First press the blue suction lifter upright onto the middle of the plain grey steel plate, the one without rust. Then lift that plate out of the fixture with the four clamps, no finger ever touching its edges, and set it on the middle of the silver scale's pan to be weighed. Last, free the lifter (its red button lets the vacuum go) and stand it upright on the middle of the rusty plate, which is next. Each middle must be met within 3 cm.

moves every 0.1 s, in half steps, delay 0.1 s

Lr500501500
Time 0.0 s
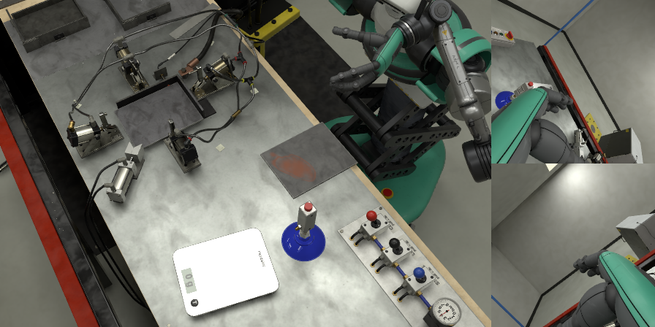C557 R500691503495511401402480502096t515488623i521606624m504606625r487607622l472604602e500764585 L541704448401511513510475596096t515512623i521394624m504394625r487393622l472396602e626747412

L500504494500498497500t500494501i500506501m500506500r500506500l500504502
L500512484499494493500t500489501i500511501m500512500r500512500l500509504
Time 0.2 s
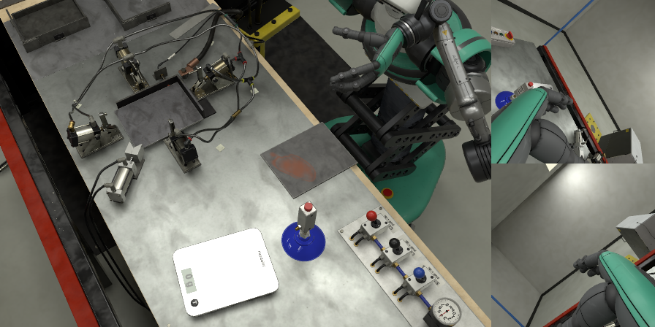C557 R500691503496511401402480502096t515488623i521606624m504606625r487607622l472604602e500764585 L541704448401511513509475596096t515512623i521395624m504394625r487394622l472396602e626747412

L499526472500488487500t500488501i500512501m500512500r500512500
L497538460499482483500t500491500m500506500r500506500l500504502
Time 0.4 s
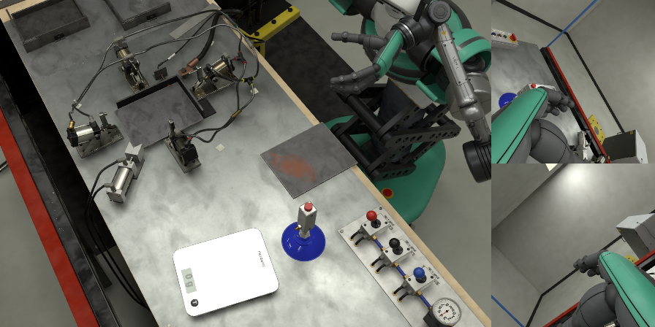C557 R500691503495511401402480502096t515488623i521606624m504606625r487607622l472604602e500764585 L541705446401513511507475597091t515506624i521401626m504400625r487399622l472400604e626747412

L496548449499478477500t500490501i500504501m500502500r500505500l501504502
L493556443499476474500t500498500i500501500m500503500r500503500l501504502
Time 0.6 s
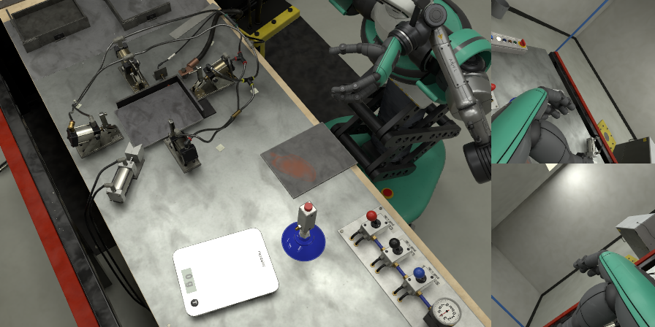C557 R500691503495511401402480502096t515488623i521606624m504606625r487607622l472604602e500764585 L541709442402519505500475597078t515499624i521407626m504406625r488406622l472404606e626748412

L493560443498476473500t500495500i500501500m500502500r500504500
L495562441496474474500t500485499i500507500m500504500l500502501
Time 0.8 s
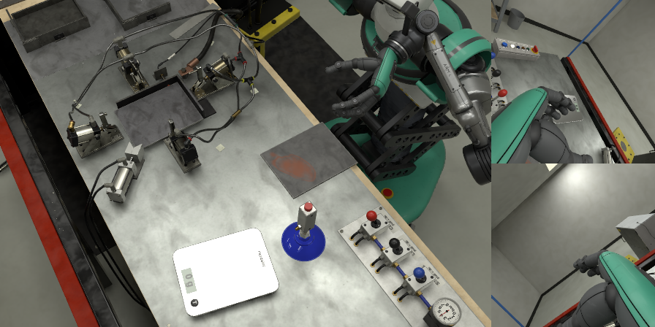C557 R500691503495511401402480502096t515488623i521606624m504606625r487607622l472604602e500764585 L540717434405530495487476596072t515495625i521409626m504407625r488409622l473407608e627749412

L495562441498474473500t500501500i500502500
L493564440499474474500t500495500i500503500m500504500e502506499
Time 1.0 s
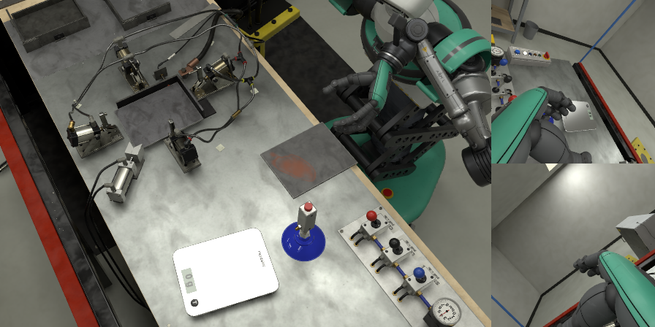C557 R500691503495511401402480502096t515488623i521606624m504606625r487607622l472604602e500764585 L540722429408537488479479595067t515491625i521410626m504408625r488410622l473408608e627750412

L492566441499474474500t500509500i500498499m500501500e504500499
L493568440498474473500e508490501
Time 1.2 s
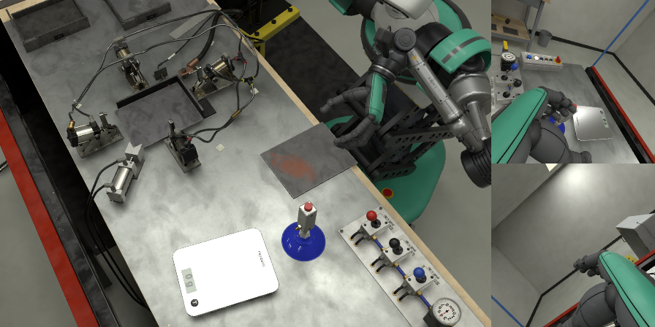C557 R500691503495511401402480502096t515488623i521606624m504606625r487607622l472604602e500764585 L539730423413545480469481593064t515490625i521412626m504411625r488410622l472408608e627751411

L492570441498476473500e510480502
R501498502 L492570441499474474500e504480502
